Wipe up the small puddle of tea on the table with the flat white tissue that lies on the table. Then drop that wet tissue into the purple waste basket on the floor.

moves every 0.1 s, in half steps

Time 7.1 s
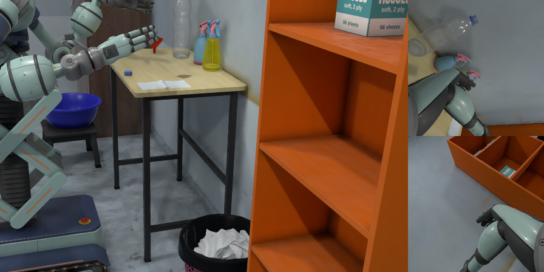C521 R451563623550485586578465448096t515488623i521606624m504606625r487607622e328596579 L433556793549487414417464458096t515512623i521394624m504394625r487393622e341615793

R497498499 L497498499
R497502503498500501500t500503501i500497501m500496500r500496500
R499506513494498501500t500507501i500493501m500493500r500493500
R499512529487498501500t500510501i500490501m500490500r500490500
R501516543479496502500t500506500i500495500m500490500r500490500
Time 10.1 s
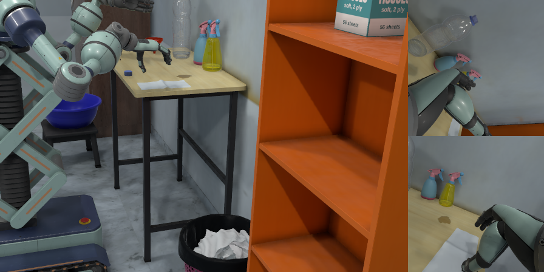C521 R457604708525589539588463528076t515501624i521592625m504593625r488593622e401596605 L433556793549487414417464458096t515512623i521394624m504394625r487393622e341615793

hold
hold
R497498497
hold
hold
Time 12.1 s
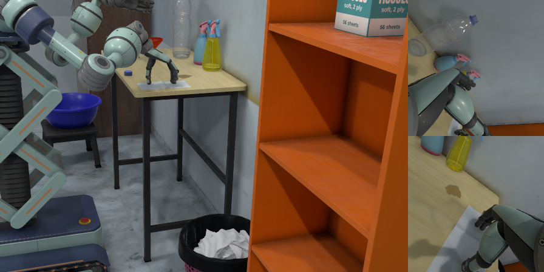C521 R462622717502600501595498530076t515501624i521592625m504593625r488593622e414594630 L433556793549487414417464458096t515512623i521394624m504394625r487393622e341615793

hold
R497500499
hold
hold
R497504499
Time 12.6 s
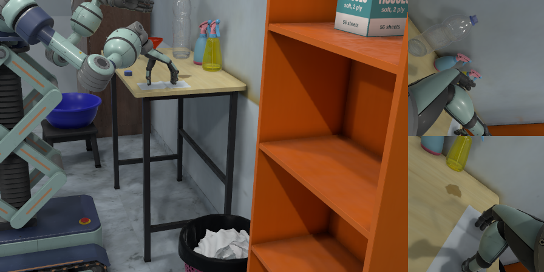C521 R462622717502600501595498530076t515501624i521592625m504593625r488593622e414594630 L433556793549487414417464458096t515512623i521394624m504394625r487393622e341615793

R497510499
hold
hold
hold
Rt500503500i500497500m500498500r500498500
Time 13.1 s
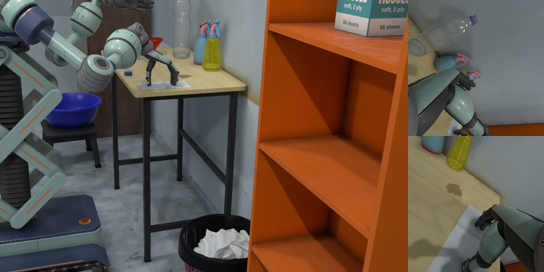C521 R462623717502600501595498530076t515501624i521592625m504592625r488593622e414595630 L433556793549487414417464458096t515512623i521394624m504394625r487393622e341615793

Rt500507500i500494500m500495500r500495500
Ri500494500
R497504499t500507500i500494500m500495500r500495500
Rt500507500i500494500m500495500r500495500
Ri500494500m500495500r500495500
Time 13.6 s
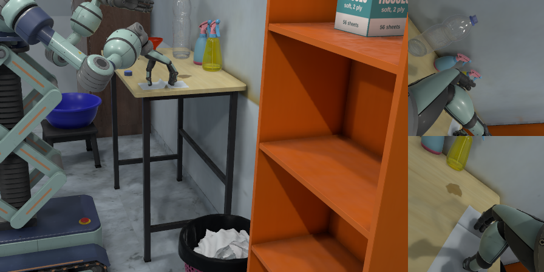C521 R461623717502600501595498530063t515506624i521583625m504585625r488586622e414595630 L433556793549487414417464458096t515512623i521394624m504394625r487393622e341615793

Rt500507500i500495500m500495500r500495500
Rt501507501i500495500m500495500r500495500
Rt501507501i500495500m500495500r500495500
Ri500495500m500495500r500495500
Ri500496500m500495500r500495500
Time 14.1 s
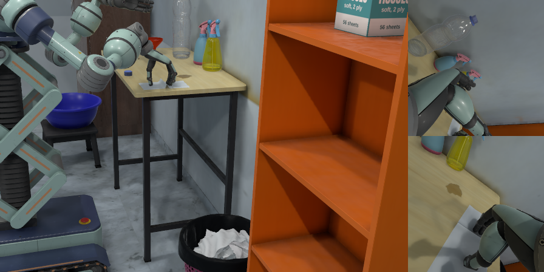C521 R461623716502600501595498530053t515509624i521575625m504578625r488578622e414595630 L433556793549487414417464458096t515512623i521394624m504394625r487393622e341615793

Ri500496500m500495500r500495500
Ri500496500m500495500r500495500
Ri500496500m500495500r500495500
Rt500506500i500496500m500495500r500495500
Ri500496500m500495500r500495500
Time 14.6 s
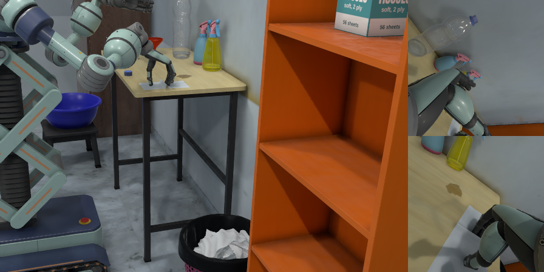C521 R461623717501600501595498530045t514509625i521569625m504570625r488570622e414595630 L433556793549487414417464458096t515512623i521394624m504394625r487393622e341615793

Rt500506500i500496500m500495500r500495500
Rt501507500i500496500m500495500r500495500
Rt501507500i500496500m500495500r500495500
Rt501508500i500496500m500495500r500495500
Rt501508500i500496500m500495500r500495500
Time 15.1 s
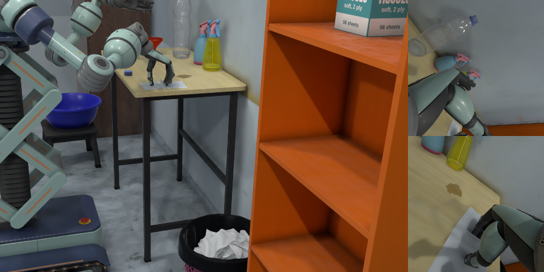C521 R461623717502600501595498530035t514513625i521563625m504562625r488563622e414595630 L433556793549487414417464458096t515512623i521394624m504394625r487393622e341615793

Rt501508500i500496500m500495500r500495500
Rt501508500i500496500m500495500r500495500
Rt501509500i500496500m500495500r500495500
Rt500509500i500496500m500495500r500495500
Rt500510500i500495500m500495500r500495500
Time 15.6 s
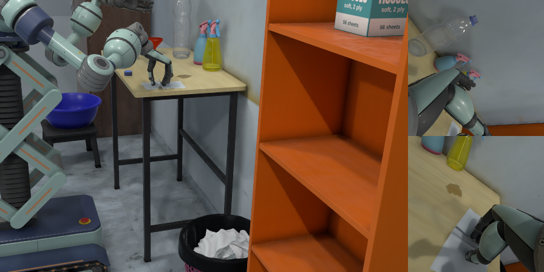C521 R461623717502600501595498530022t515519625i521557625m504555626r488555622e414595630 L433556793549487414417464458096t515512623i521394624m504394625r487393622e341615793

Rt500510500i500495500m500495500r500495500
Rt501511499i500495500m500495500r500495500
Rt501511499i500495500m500494500r500494500
Rt501511499i500495499
Ri500495499
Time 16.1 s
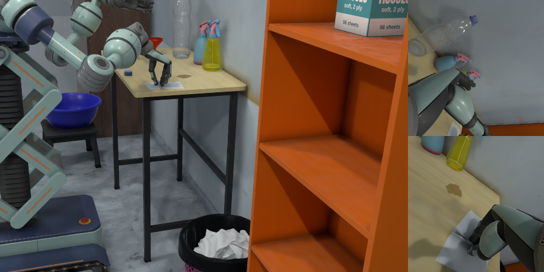C521 R461623717502600501595498530003t515530625i521549625m504547626r488547622e414595630 L433556793549487414417464458096t515512623i521394624m504394625r487393622e341615793

Rt500508500
Rt500507500
Rt500508500
Rt500509499
Rt500510499
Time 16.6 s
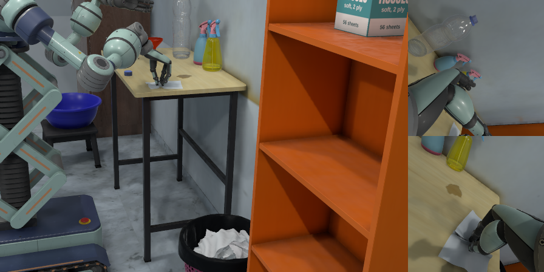C521 R461623717502600501595498530000t515535626i521548625m504547626r488547622e414595630 L432556793549487414417464458096t515512623i521394624m504394625r487393622e341615793

Rt501512497i500497499m500497498
Rt503526490i498488495m501493496
Rt505538481i497480490m501489493
Rt506542477i498477488m501488492
hold
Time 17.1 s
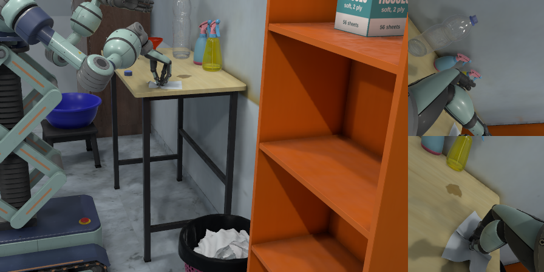C521 R461623717502600501595498530000t514538625i521548625m505548626r488547622e414595630 L433556793549487414417464458096t515512623i521394624m504394625r487393622e341615793

hold
R497504499t506540478m501487493
R497502499
R500498500
R498490501502500495500
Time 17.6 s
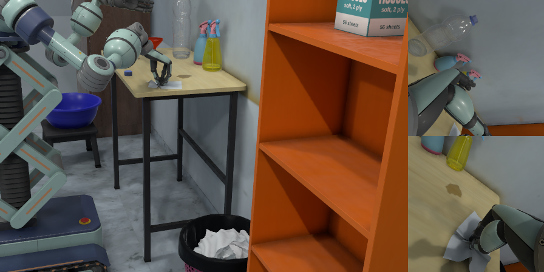C521 R462623717502600501595498530000t515538625i521549625m504548626r488547622e414595630 L433556793549487414417464458096t515512623i521394624m504394625r487393622e341615793

R497480503504498490500
R499464507507494480500
R503450512509492475500
R510446528510492472500
R520448546512494471500
